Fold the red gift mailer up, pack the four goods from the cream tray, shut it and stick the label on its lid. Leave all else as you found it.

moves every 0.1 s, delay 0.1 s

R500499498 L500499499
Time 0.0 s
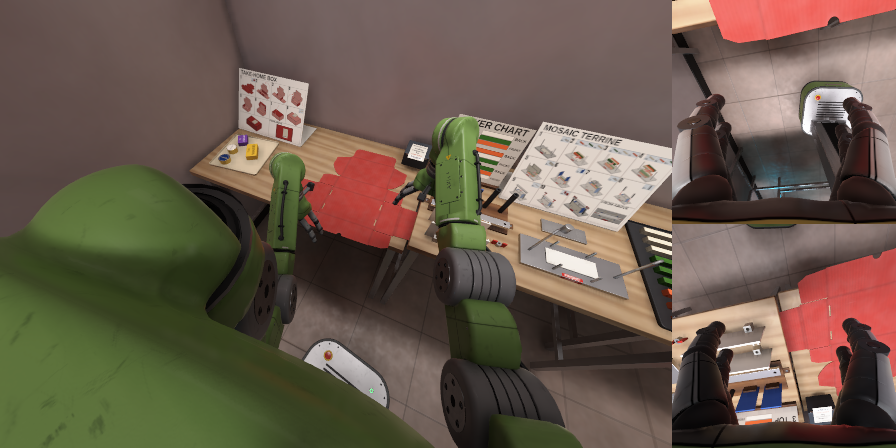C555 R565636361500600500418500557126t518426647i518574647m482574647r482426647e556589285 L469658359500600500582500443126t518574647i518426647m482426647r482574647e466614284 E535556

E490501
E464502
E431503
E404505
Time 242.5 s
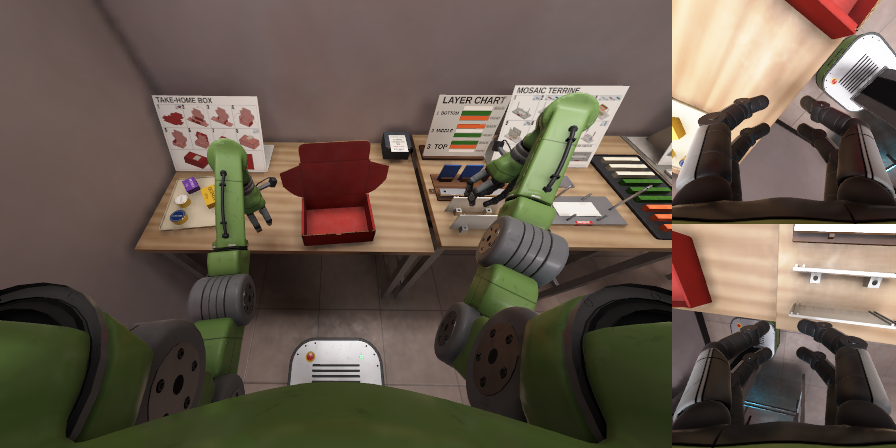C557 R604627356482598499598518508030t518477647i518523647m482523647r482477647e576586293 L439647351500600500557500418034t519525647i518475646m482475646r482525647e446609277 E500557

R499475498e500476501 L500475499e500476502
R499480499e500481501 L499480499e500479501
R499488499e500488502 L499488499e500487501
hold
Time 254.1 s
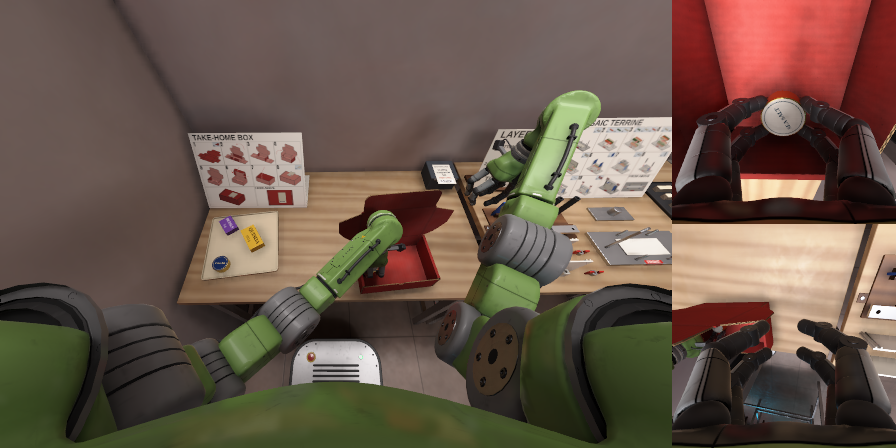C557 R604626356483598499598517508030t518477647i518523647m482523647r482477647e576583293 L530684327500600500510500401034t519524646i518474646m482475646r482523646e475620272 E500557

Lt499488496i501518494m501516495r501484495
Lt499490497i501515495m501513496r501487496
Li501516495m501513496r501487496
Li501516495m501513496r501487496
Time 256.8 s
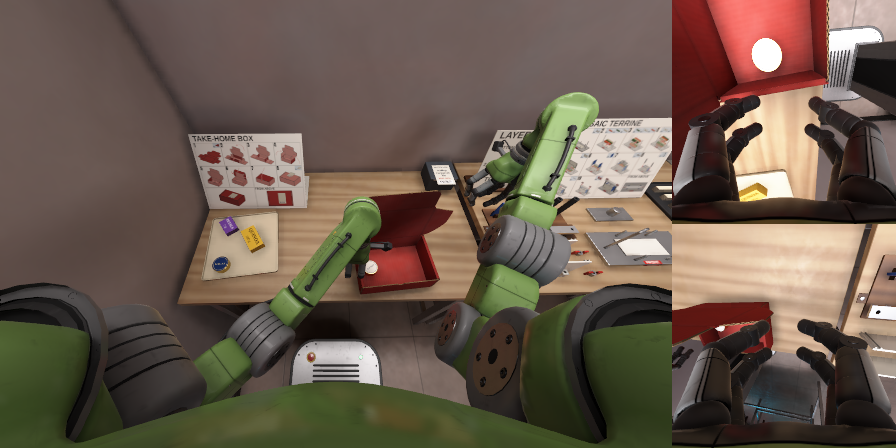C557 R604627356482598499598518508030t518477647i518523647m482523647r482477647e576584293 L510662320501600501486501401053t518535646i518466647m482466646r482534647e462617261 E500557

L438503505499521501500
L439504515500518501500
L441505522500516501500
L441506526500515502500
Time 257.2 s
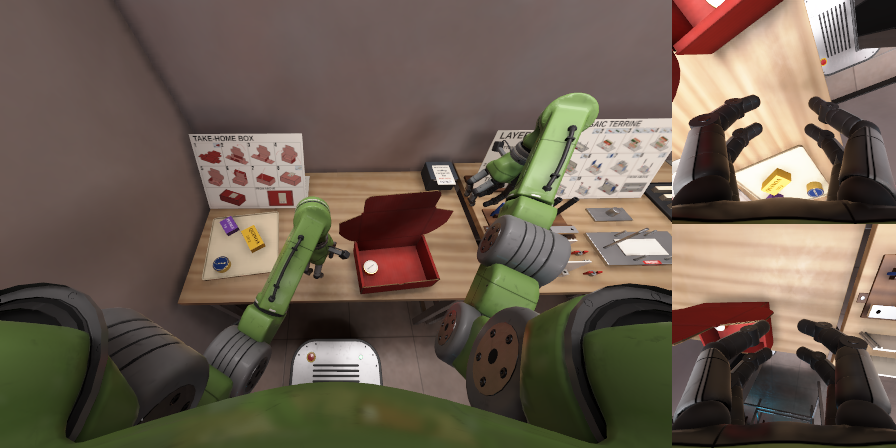C557 R604627357482598499598518508030t518477647i518523647m482523647r482477647e576584293 L484663322502600500456501410053t518535646i518466647m482466646r482534647e453620254 E500557

L442506528500514502500
L442506528500514501500
L442506527501514501500
L442506527501514501500
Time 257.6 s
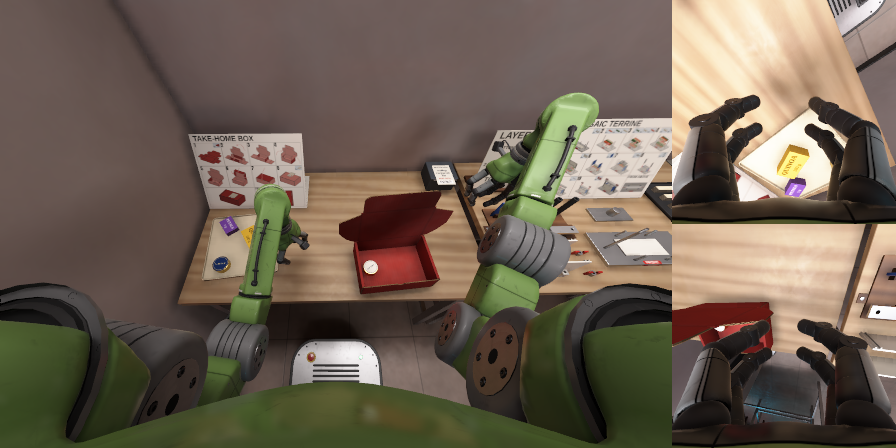C557 R604627356482598499598518508030t518477647i518523647m482523647r482477647e576584293 L459665334501600499438500422053t518535646i518466647m482466646r482534647e451623260 E500557

L442505528501514501500
L442505528501514501500
L447509525501512501500
L455515521501510501500
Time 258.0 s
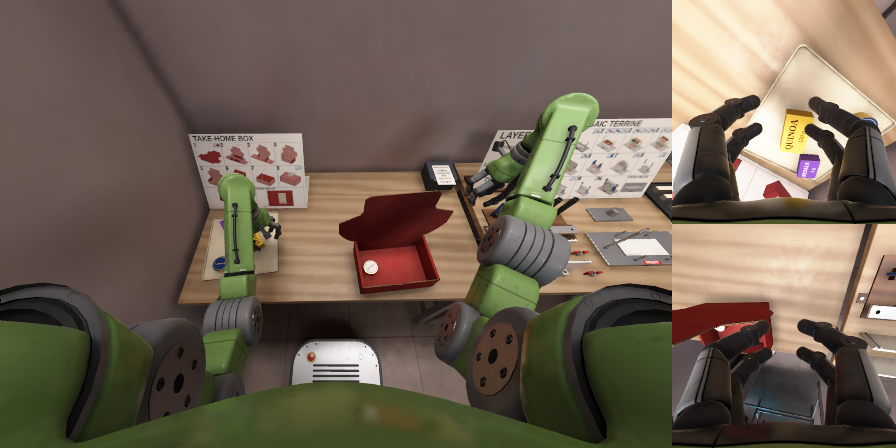C557 R604627356483598499598518508030t518477647i518523647m482523647r482477647e576584293 L435668346501600499423501437053t518535646i518466647m482466646r482534647e445624273 E500557

L469514514501508501500
L485506506
hold
hold
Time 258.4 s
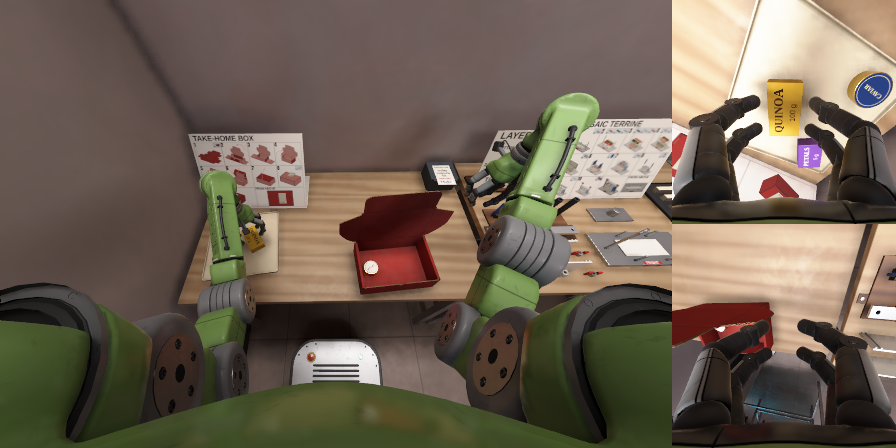C557 R604627356483598499598517508030t518477647i518523647m482523647r482477647e577584292 L422673353501600499416500446053t518535646i518466647m482466646r482534647e441625279 E500557

hold
hold
L499505500t500503500i500497500m500497500r500503500
L499509500t500509500i500491500m500491500r500509500
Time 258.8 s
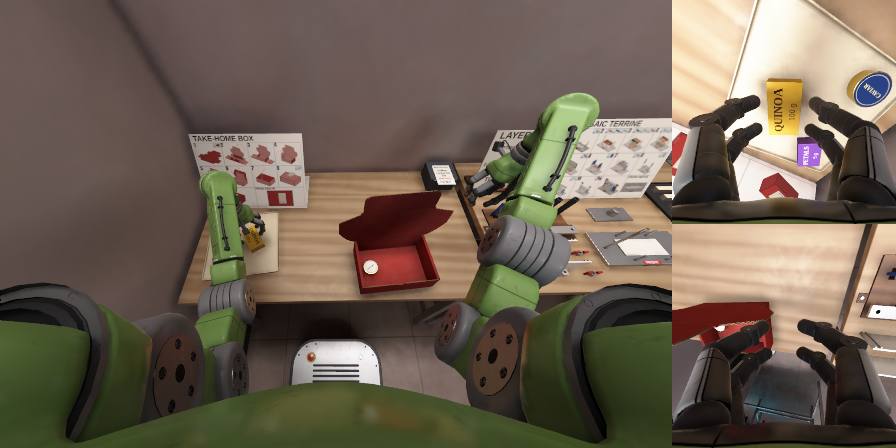C557 R604627356482598499598518508030t518477647i518523647m482523647r482477647e576584293 L421673353500600500416500446053t518535646i518466647m482466646r482534647e441625280 E500557

L499511499t500512500i500488500m500488500r500512500
L500511499t500509500
L500514499
L500517499
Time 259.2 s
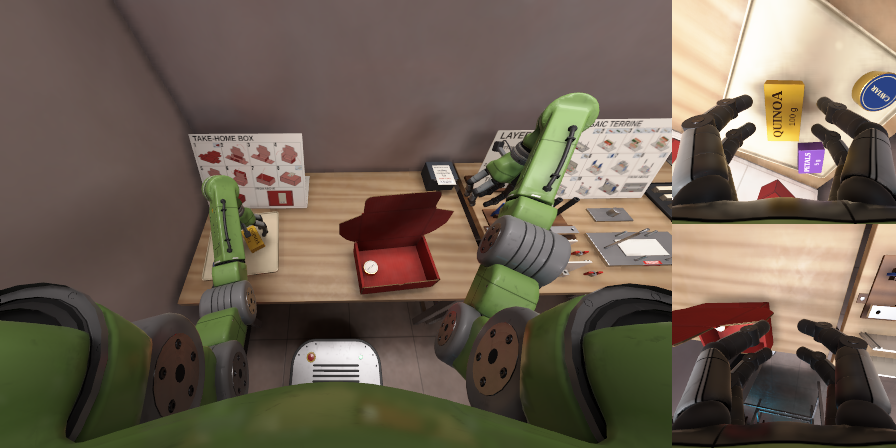C557 R604627356483598499598517508030t518477647i518523647m482523647r482477647e577584292 L421678353500600500416500446074t518545646i518456647m482456646r482544647e441627279 E500557

L499519499
L499518499
L500511499
L500503499
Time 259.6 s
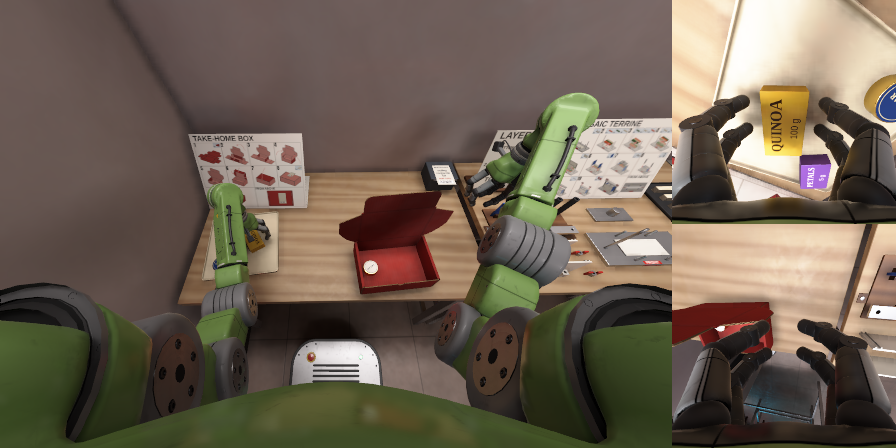C557 R604627356483598499598518508030t518477647i518523647m482523647r482477647e576584292 L421686353500600500416500446077t518546646i518454647m482454646r482546647e441629279 E500557

hold
hold
hold
Lt500497500i500503500m500503500r500497500
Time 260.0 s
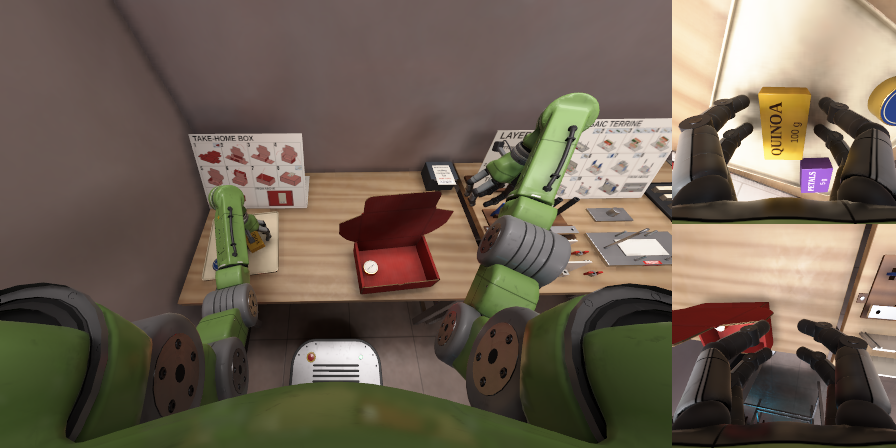C557 R604627356483598499598518508030t518477647i518523647m482523647r482477647e576584292 L421687353500600500416500446077t518546646i518454647m482454646r482546647e441630278 E500557

Lt500494500i500505500m500505500r500495500
Lm500505500
Lt500495500i500505500m500505500r500495500
Lt500495500i500505500m500505500r500495500
Lt500495500i500505500m500505500r500495500
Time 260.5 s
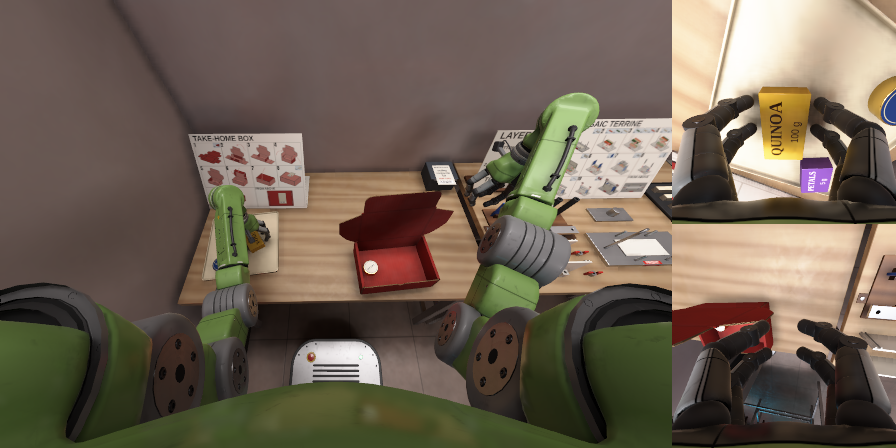C557 R604627356483598499598518508030t518477647i518523647m482523647r482477647e576584292 L421687353500600500416500446065t518540646i518459647m482459646r482541647e441630278 E500557

Lt500495500i500505500m500505500r500495500
Lt500495500i500505500m500505500r500495500
Lt500495500i500505500m500505500r500495500
Lt500501500i500505500m500505500r500495500
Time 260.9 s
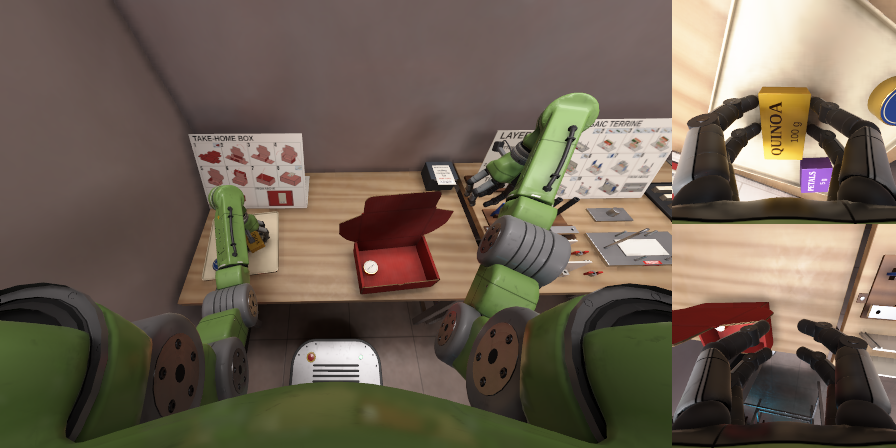C557 R604627356483598499598518508030t518477647i518523647m482523647r482477647e576584292 L421687353500600500416500446054t518534646i518464647m482465646r482535647e441630278 E500557

Lt500501500i500501500m500501500r500499500
Lt500494499i500508499m500507499r500493499
Lt500488498i500516497m500515497r500484497
Lt500484496i500522494m500521494r500478494
Lt500485497m500521495
hold
Lt500486497
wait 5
L500496499
Re500499501 L500481499e499502503
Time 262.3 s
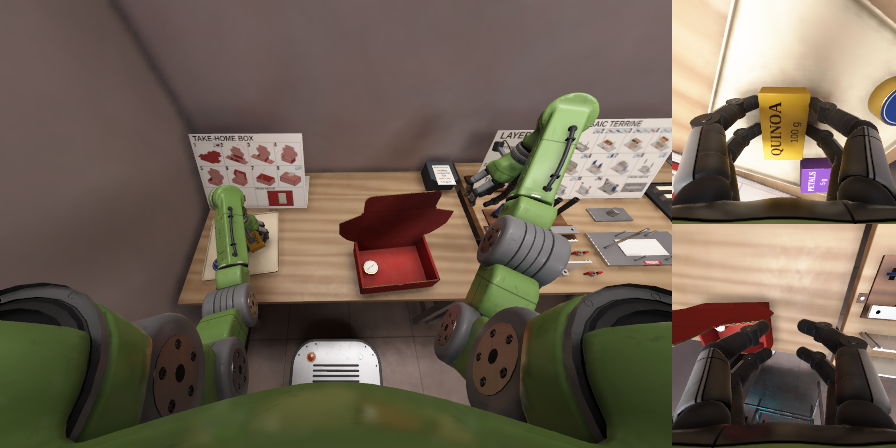C557 R604627356483598499598518508030t518477647i518523647m482523647r482477647e577584292 L421687353500600500416500446049t518533646i518467646m482467646r482533646e441630278 E500557

L502466498
L513461492500501500500
L526464485500503500500
L541475478499505500500
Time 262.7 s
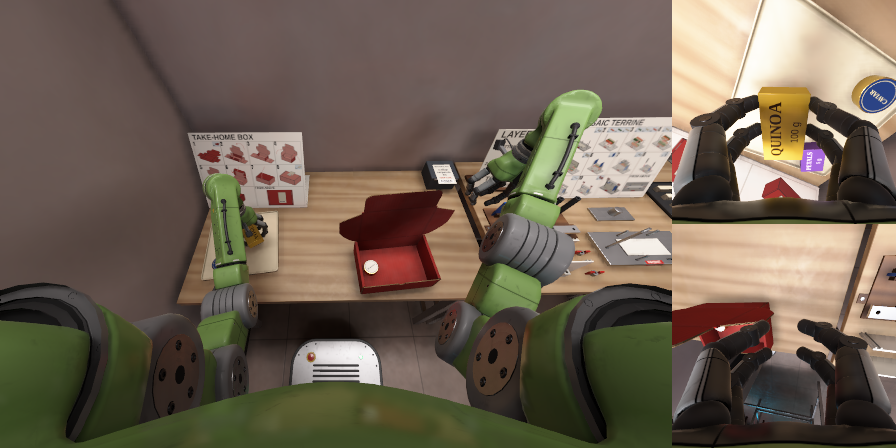C557 R604626356483598499598517508030t518477647i518523647m482523647r482477647e577582292 L425672351500600501415500447049t518532646i518467646m482467646r482533646e442627277 E500557

L552486473499506500500
L557492470499507499500
L557493470499507499500
L557493470499507499500
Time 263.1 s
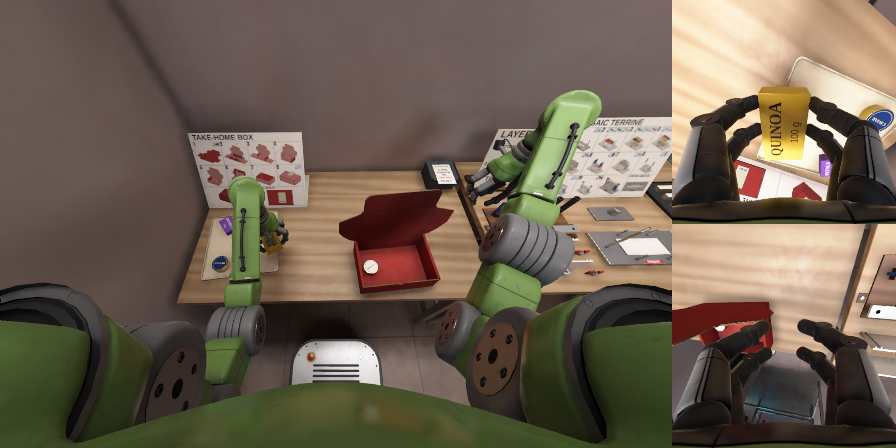C557 R604626356482598499598518508030t518477647i518523647m482523647r482477647e576583293 L447666340500600501411500455049t518532646i518467646m482467646r482533646e448626267 E500557

L557494470499507499500e508490478
Re501504502 L557493470499507499500
L556493470499506499500
L557494471499507499500
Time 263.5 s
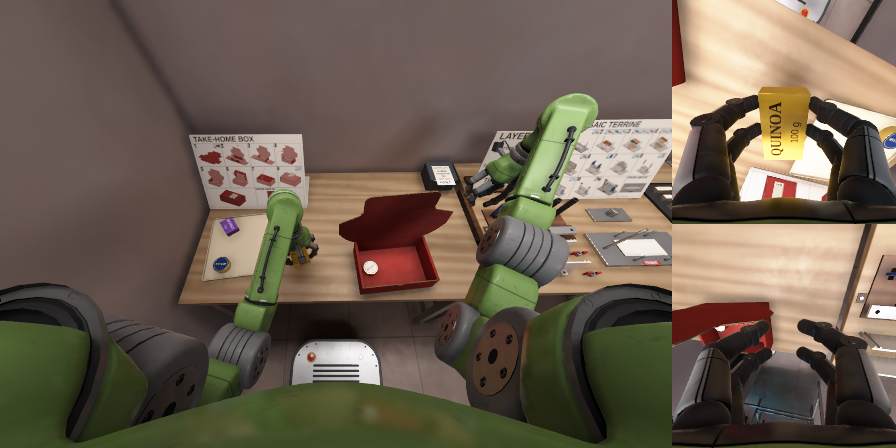C557 R604628356483598499598518508030t518477647i518523647m482523647r482477647e576585293 L472665327499600501407499464049t518532646i518467646m482467646r482533646e452624256 E500557

L558494474499508499500
L560495483499508499500
L563497493500509498500
L564498501500509498500
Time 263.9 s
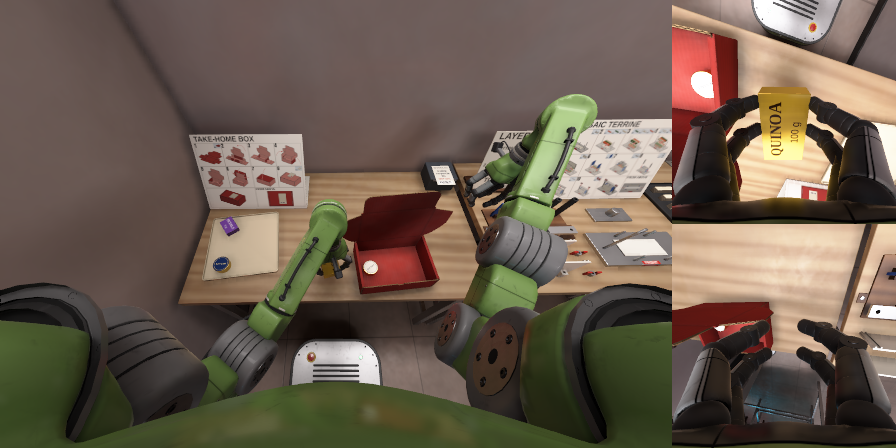C557 R604627356483598499598517508030t518477647i518523647m482523647r482477647e576585293 L498663319499600500403499475049t518532646i518467646m482467646r482533646e456621256 E500557

L562499506500509499500
L561499510500507499500e539494530
L559498512500505499500
L558498514500503498500
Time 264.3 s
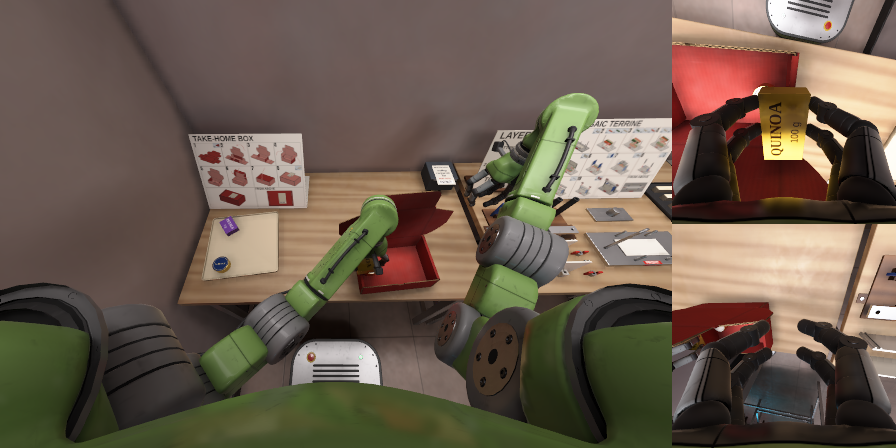C557 R604627356483598499598517508030t518477647i518523647m482523647r482477647e576584293 L525662322499600500401499486049t518532646i518467646m482467646r482533646e470617267 E500557

L557499514501502498500
L551505512501502498500
L541512510501502498500
L523525506
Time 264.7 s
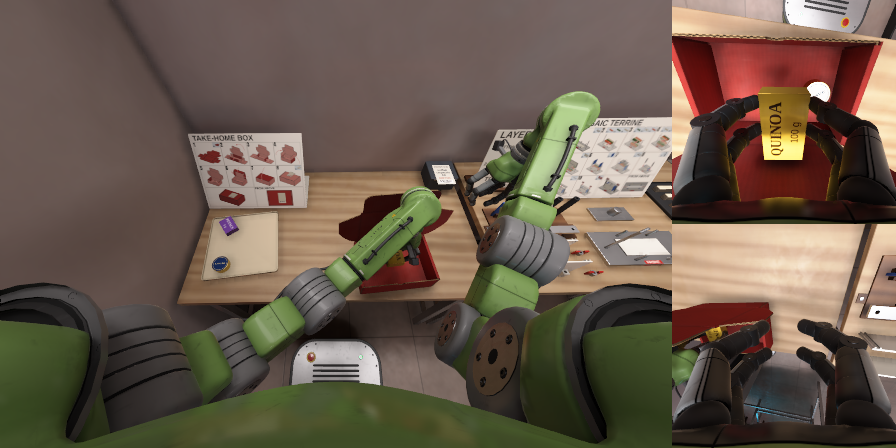C557 R603626356483598499598517508030t518477647i518523647m482523647r482477647e576584293 L548664328499600499401499489049t518532646i518467646m482467646r482533646e488610279 E500557

L507536501
L499540499
L498538499
L499529499
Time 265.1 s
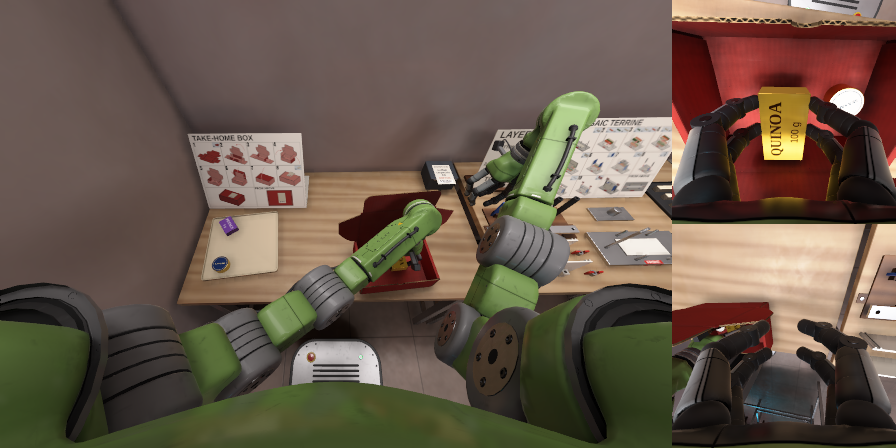C557 R603626356483598499598517508030t518477647i518523647m482523647r482477647e576584292 L552679329500600499401500490049t518533646i518467646m482467646r482533646e492613281 E500557

L499518499
L499509499
hold
hold
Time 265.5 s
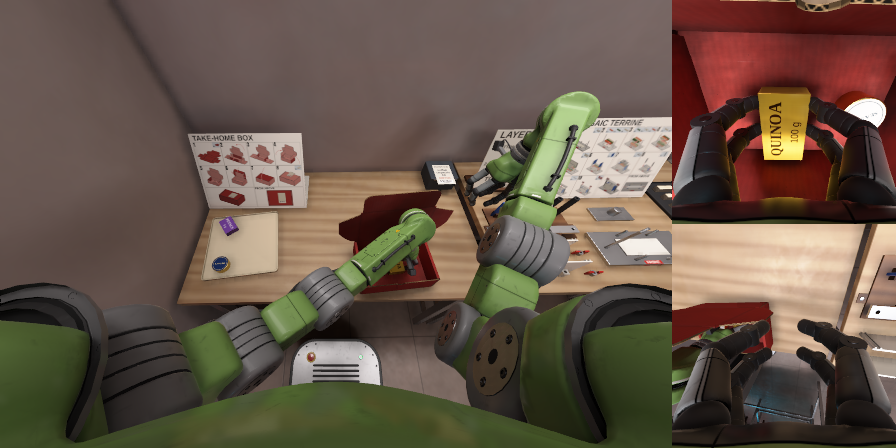C557 R603626356482598499598518508030t518477647i518523647m482523647r482477647e576584293 L552687329500600500401500490049t518533646i518467646m482467646r482533646e492615281 E500557

hold
hold
hold
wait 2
Lt500493498i500510498m500510498r500490498
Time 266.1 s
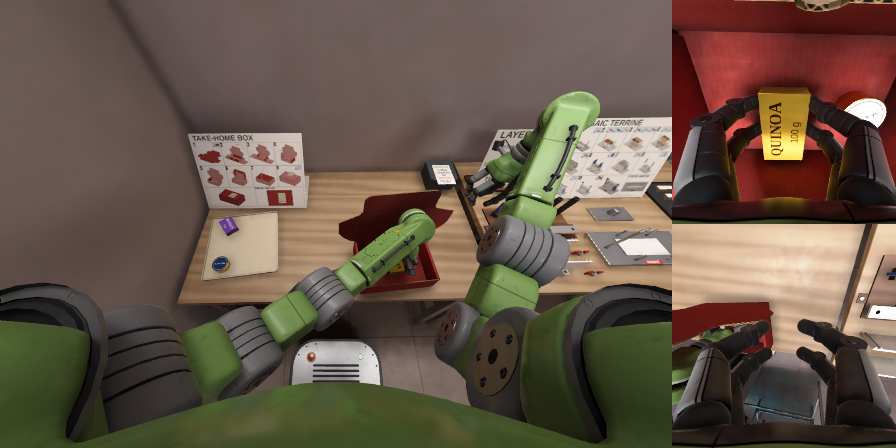C557 R603626356482598499598518508030t518477647i518523647m482523647r482477647e576584293 L552687330500600500401500490049t518533646i518467646m482467646r482533646e492616281 E500557

Lt500501500i500501500m500501500r500499500
Li500499500m500499500r500501500
Lt500501500i500498500m500498500r500501500
Lt500502500i500498500m500498500r500502500
Lt500503500i500498500m500498500r500502500
Lt500506500i500494500m500494500r500506500
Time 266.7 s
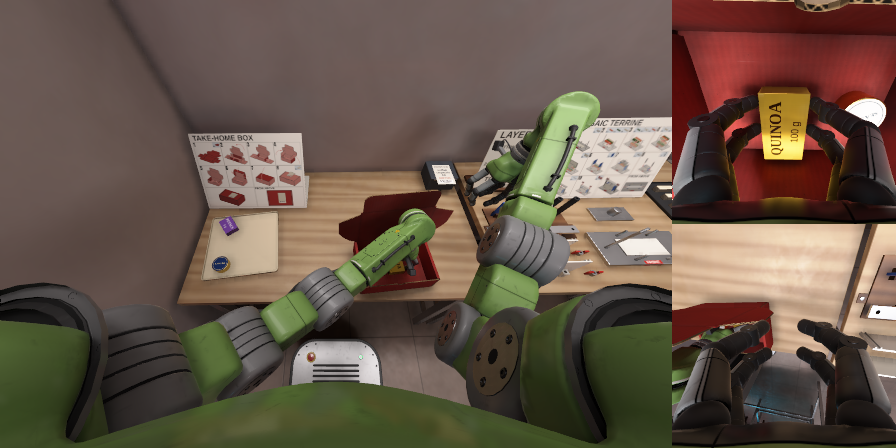C557 R603626356482598499598518508030t518477647i518523647m482523647r482477647e576584293 L552687330500600500401500490054t518535646i518465647m482465646r482535647e492616281 E500557

Li500495500
hold
hold
hold
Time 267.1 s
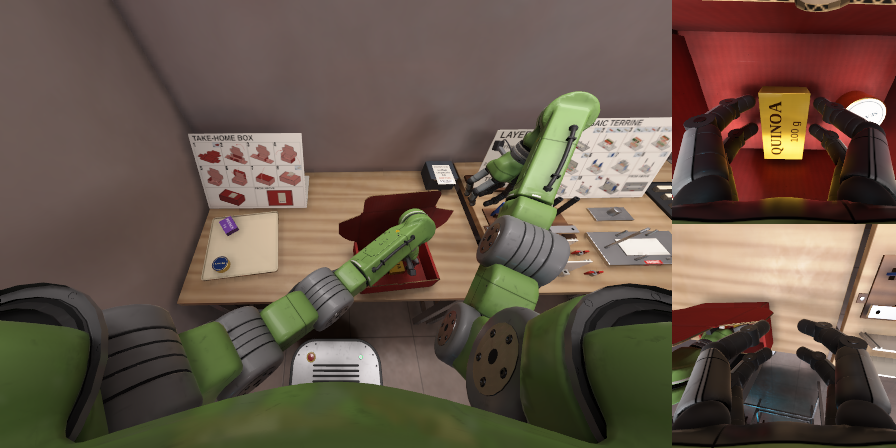C557 R603626356482598499598518508030t518477647i518523647m482523647r482477647e576584293 L552686330500600500401500490065t518541646i518460647m482459646r482541647e492616281 E500557

hold
L499486499
L499463499e500493500
L497447498e500490500
L495443498
